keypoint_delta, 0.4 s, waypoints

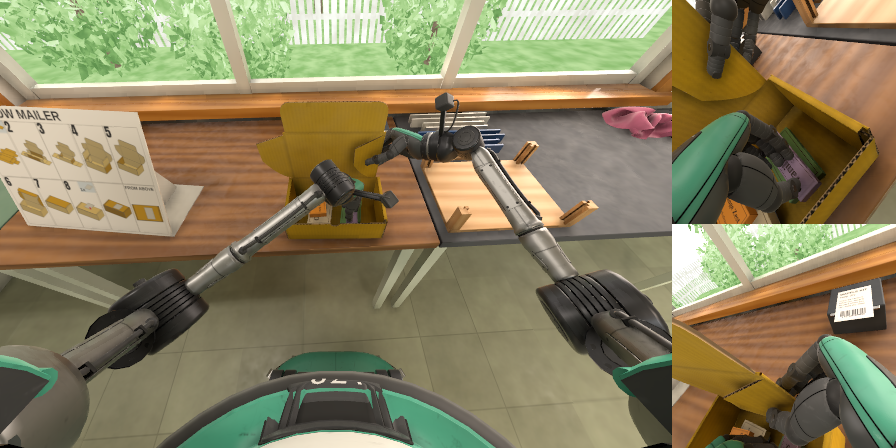R 82 363 474, -87 47 -13, -10 9 99, 10, tips 14 23 123, 21 46 124, 3 49 124, -13 50 121, -28 52 109. L 43 470 374, 1 100 -1, -32 -1 -95, 21, tips 15 -29 125, 21 -65 126, 4 -65 126, -12 -65 122, -27 -68 110. Base. Head 0 48. Camera 1296, 0 81 58, 100 0 0

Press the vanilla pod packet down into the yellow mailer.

R542501499504496449494505548t502482500i500545497m501528500r501528499l499524500 L500517502492498486496502499t500500500i501490502m499497501r500499500l500500500 B500500500 E500500
